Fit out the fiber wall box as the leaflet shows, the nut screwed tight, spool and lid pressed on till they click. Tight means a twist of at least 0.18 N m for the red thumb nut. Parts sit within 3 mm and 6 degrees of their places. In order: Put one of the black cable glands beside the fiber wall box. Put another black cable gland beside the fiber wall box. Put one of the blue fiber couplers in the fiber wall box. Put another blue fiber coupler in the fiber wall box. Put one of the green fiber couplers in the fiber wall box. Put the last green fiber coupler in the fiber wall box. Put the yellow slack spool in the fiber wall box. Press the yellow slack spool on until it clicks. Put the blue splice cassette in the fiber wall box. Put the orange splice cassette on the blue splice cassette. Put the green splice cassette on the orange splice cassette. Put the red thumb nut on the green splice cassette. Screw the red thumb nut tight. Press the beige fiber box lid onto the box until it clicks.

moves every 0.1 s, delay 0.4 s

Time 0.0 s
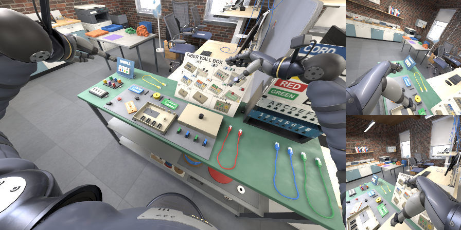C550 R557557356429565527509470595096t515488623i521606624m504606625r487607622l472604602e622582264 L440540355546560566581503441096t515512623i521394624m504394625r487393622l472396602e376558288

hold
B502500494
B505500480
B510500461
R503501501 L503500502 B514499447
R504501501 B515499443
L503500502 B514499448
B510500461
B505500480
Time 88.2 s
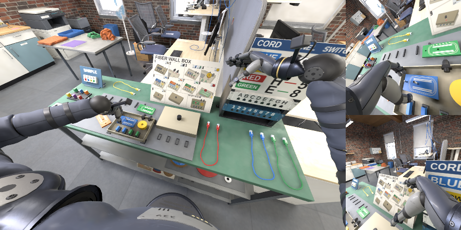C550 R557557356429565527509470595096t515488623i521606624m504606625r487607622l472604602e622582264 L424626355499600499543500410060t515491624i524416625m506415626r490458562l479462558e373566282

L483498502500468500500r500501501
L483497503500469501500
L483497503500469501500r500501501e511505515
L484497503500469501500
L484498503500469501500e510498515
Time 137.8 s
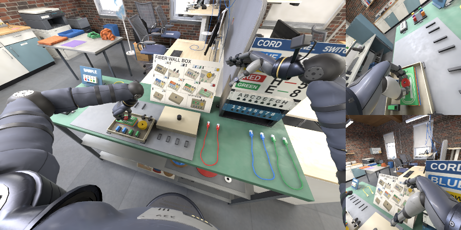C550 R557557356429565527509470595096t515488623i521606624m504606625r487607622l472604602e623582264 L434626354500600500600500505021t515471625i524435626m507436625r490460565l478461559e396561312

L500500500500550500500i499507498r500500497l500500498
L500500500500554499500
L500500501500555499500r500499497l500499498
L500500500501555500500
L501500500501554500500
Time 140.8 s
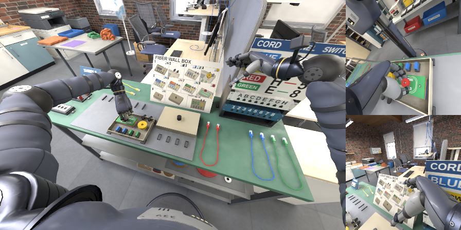C550 R557557356429565527509470595096t515488623i521606624m504606625r487607622l472604602e623582264 L434627355501600500472501596018t516470624i523436626m506438625r490457556l478458551e398558313

L500500500500489501500t500501500i500499500m500499500
L500500499501480500500t500502500i500498500m500499500
L500500499501465500500t500503500i500497500m500498500
L500500499500452500500t500503500i500496500m500496500e471497473
L499500499500446500500t500504500i500496500m500494500r500502502l500501502
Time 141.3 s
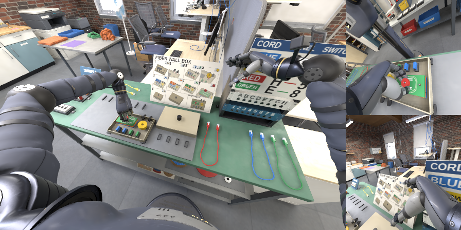C550 R557557356429565527509470595096t515488623i521606624m504606625r487607622l472604602e623582264 L434627355500600499471501596019t515470624i524436626m506437625r490457556l478458551e398558313

L499499500500444499500r500502506l500501503
L499499499500444499500
L500499500501445500500l501501505
L500500499501450500500r500500502
L500500499501455499500r500500502l500501504
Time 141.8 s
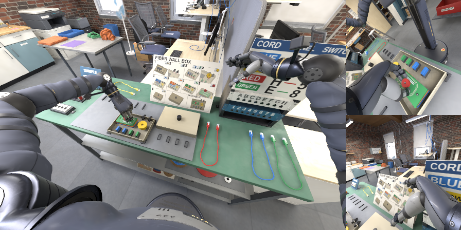C550 R557558356429565527509470595096t515488623i521606624m504606625r487607622l472604602e623582264 L434627355499600500411499546030t515476624i524430626m506431625r490459558l478459552e383557299

L500500499501459500500m501500500r500500502
L500500500500464500500r500500502
L501499500500467499500r500500502l501500501
L501500499500468499500
L501500499500468500500
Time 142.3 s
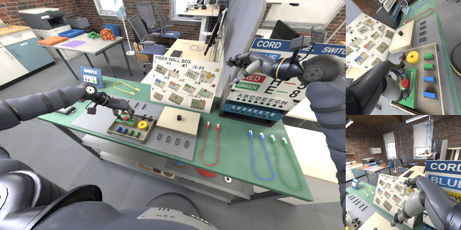C550 R557558356429565527509470595096t515488623i521606624m504606625r487607622l472604602e623582264 L434627355499600499407499464032t515477624i524430626m506430625r490460563l479460558e373556284

L500500500500468500500
L500499501501468500500
L500500501500464501500
L500500501500457501500e508502521
L500499501501452500500
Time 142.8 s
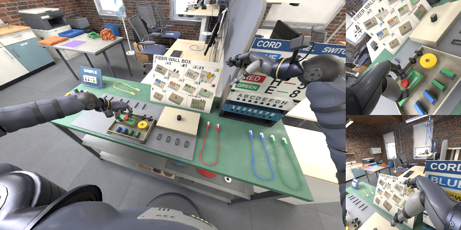C550 R557558356429565527509470595096t515488623i521606624m504606625r487607622l472604602e623582264 L434627354500600499446499416032t515477624i524430626m507430625r490460566l479461560e370555277

L500499501501448500500
L500500500500446500500e527507543
L501500500499445501500
L500500501499444501500
L500501500499444501500e535510537
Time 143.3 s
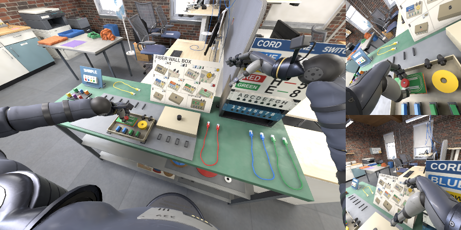C550 R557557356429566527509470595096t515488623i521606624m504606625r487607622l472604602e623582264 L434626354500600500515500401032t515477624i524430626m507430625r490460566l479461560e373556285

L501500499498448501500
L501500499498458500500
L500501499499471500500
L500500499499485500500e507500506
hold
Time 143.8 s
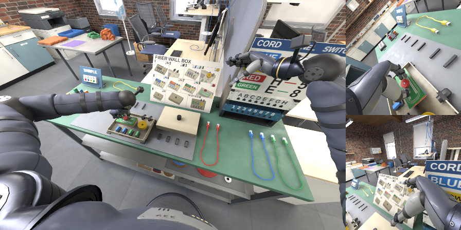C550 R557557356429565527509470595096t515488623i521606624m504606625r487607622l472604602e622582264 L434626355501600501592500461032t515477624i524430626m507430625r490460566l479461560e389560305

hold
Lt500498500i500502500m500502500
Lt500495500i500505500m500505500
Lt500495500i500505500
Lt500495500i500506500m500505500
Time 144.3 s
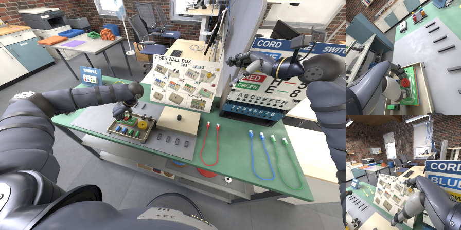C550 R557557356429565527509470595096t515488623i521606624m504606625r487607622l472604602e623582264 L434626354500600500600500506032t515477624i524430626m507430625r490460566l479461560e396562311

Lt500496500i500506500m500505500
Lt500496500i500501500m499500500
Lt500496499i499503499m499502499
Lt501491497i499506498m500505498r500500498l500500498
Lt501487496i499509497m500508497r500500497
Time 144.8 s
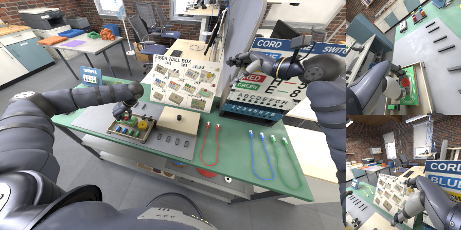C550 R557557356429565527509470595096t515488623i521606624m504606625r487607622l472604602e623582264 L434626354500600500600500505021t515471625i524436626m507435626r490460566l479461560e396562311

L500500500500508500500t501487496r500500497l501500497
L500500500500520500500t501487496i499509497r500500497
L500500501501534500500r500500497l501500497
L500500501501546500500r500500497
L500500500500553500500e470488471
L500500500500555500500t502486496r500499497l500500498
L500500501500555500500
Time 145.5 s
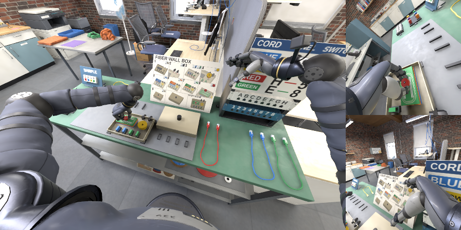C550 R557557356429565527509470595096t515488623i521606624m504606625r487607622l472604602e623582264 L434626354500600500600500492018t515470624i524437625m506436625r490460562l479461557e394562310

L500500501500555500500
L500499500500552499500i498507498r499499498l500499498
L500500500501547499500
L500500501500543499500
L500500500500538499500r500498499l500499499
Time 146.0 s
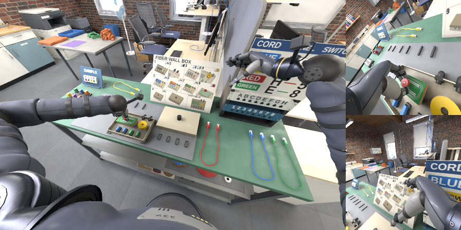C550 R557557356429565527509470595096t515488623i521606624m504606625r487607622l472604602e623582264 L434627355499600499543499410018t514470624i524438625m506437625r490459558l479461553e376557290

L500500500500534499500
L500500501500533500500
L500500501501532500500
L500500501501532499500
L500500501500532500500
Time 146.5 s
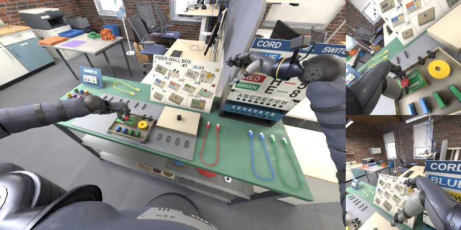C550 R557557356429565527509470595096t515488623i521606624m504606625r487607622l472604602e623582264 L434627355500600499470499405018t515470624i524437625m506437625r490458556l478459551e371555278

L500500501500533500500
L501500500500537500500e509502521
L501500500500542500500
L501500501500547500500
L501500500499552500500
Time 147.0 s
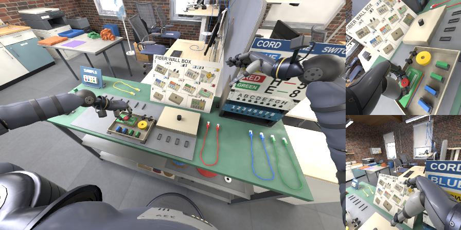C550 R557557356429565527509470595096t515488623i521606624m504606625r487607622l472604602e623582264 L433627355500600500422500438018t516470624i524437625m506437625r490457556l478459551e371555279

L501500500499555500500t499486496
L501500500499556500500
L501500500500556501500e534504538
L501500500500556501500e535498535
L500499500499548501500
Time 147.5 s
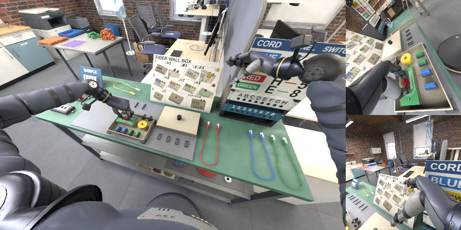C550 R557557356429566527509470595096t515488623i521606624m504606625r487607622l472604602e623582264 L434626355500600501403500523018t516470624i524437625m506437625r490457556l478459551e382558297

L500499500499536502500
L500500500500522502500
hold
hold
L500499500499501501500
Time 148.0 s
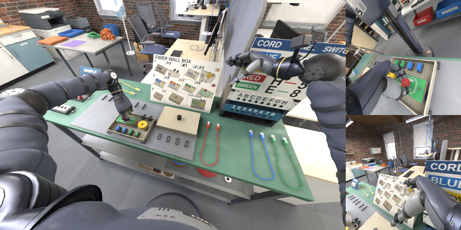C550 R557557356429565527509470595096t515488623i521606624m504606625r487607622l472604602e623582264 L434626355502600500455500589018t516470624i524437625m506437625r490457556l478459551e394558311

Lt499486496
Lt499487496m500505498
L501500500500499500500t499494498i500503499m500502499
L501500500500497500500t501500500i500499500m500499500
L500500500500491500500t501502500i500498500m500499500
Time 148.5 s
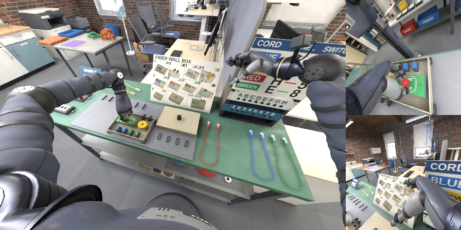C550 R557557356429565527509470595096t515488623i521606624m504606625r487607622l472604602e623582264 L434626355501600500473500596018t515470624i524437625m506437625r490457556l478459551e398559313

L500500500500483500500t500503500i500497500m500498500e492497494
L500500499500469501500t500504500i500496500m500496500
L500499499500455501500t500504500i500496500m500495500r500501502l500501502
L499500499500448500500r500502506l501502505
L498500500501445499500r500501504l500501504e465495462
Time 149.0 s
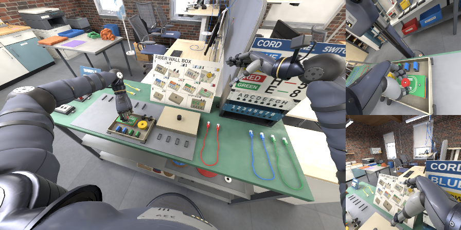C550 R557557356429565527509470595096t515488623i521606624m504606625r487607622l472604602e623582264 L434626355500600500467500594021t515471624i524435626m506435625r490457556l478459551e397559313

L499500499501444499500r500503504
L500499499500445499500r500502504l500500502
L500499499500449500500
L500499499501453500500
L500500499501457500500r500500502l501500502
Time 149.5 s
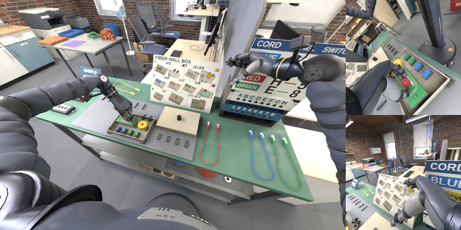C550 R557558356429565527509470595096t515488623i521606624m504606625r487607622l472604602e623582264 L434627355499600500409499542031t515476624i524430625m506430625r490459560l478460555e384558300

L500500499501463499500
L500499500501467499500r500499501l500500502
L500500500500468500500r500499501
L501500499500468500500
L501500499500468500500
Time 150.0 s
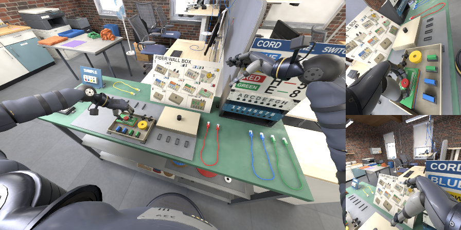C550 R557557356429565527509470595096t515488623i521606624m504606625r487607622l472604602e623582264 L434627355499600499411499454031t515476624i524430625m506430625r490461564l478460557e372555282

L500499500500468500500
L500500501500465500500
L500500501500459500500
L501499501501454500500e512504526
L501500501500449500500
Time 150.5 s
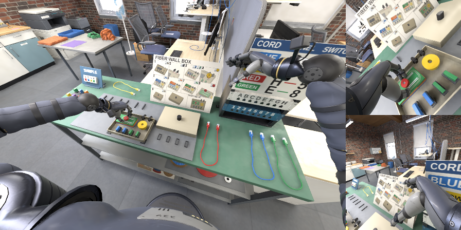C550 R557557356429565527509470595096t515488623i521606624m504606625r487607622l472604602e623582264 L434627354500600499453499412031t515476624i524430625m506430625r490460566l478460559e370555277

L500500501500446501500
L500501500499445501500e530510544
L500500501499445501500
L500500500499444501500e534510538
L501500499499445501500
